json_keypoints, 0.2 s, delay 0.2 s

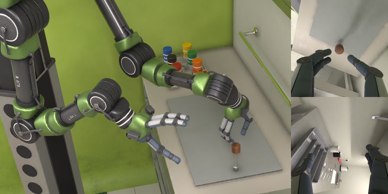R 532 -257 405, 98 -6 -20, 20 -2 98, 126, tips 0 -75 146, 12 74 147, -12 74 147. L 634 72 172, 0 0 -100, 66 75 0, 40, tips 0 29 145, 12 -28 147, -12 -28 147. Base. Camera 836 -1210 1246, -31 76 -57, 95 31 -10
{"right": {"points": [414.4, -249.7, 429.1, 516.7, -256.2, 333.1, 546.5, -258.6, 476.1], "thumb": [0.0, -74.9, 145.6], "index": [11.5, 73.7, 146.7], "middle": [-11.5, 73.7, 146.7]}, "left": {"points": [633.9, 72.0, 291.6, 654.1, 94.9, 171.7, 614.2, 49.6, 171.5], "thumb": [0.0, 29.1, 145.2], "index": [11.5, -28.4, 146.9], "middle": [-11.5, -28.4, 146.8]}, "base": [0.0, 0.0, 0.000]}

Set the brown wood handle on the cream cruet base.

{"right": {"points": [414.3, -249.9, 428.7, 516.8, -256.4, 332.9, 546.3, -258.8, 476.0], "index": [11.5, 73.6, 146.8], "middle": [-11.5, 73.6, 146.8]}, "left": {"points": [632.7, 73.6, 281.0, 653.3, 96.5, 161.1, 613.1, 50.8, 160.9], "thumb": [0.0, 29.3, 145.3], "index": [11.5, -28.3, 147.0], "middle": [-11.5, -28.6, 146.4]}, "base": [0.0, -0.1, 0.000]}
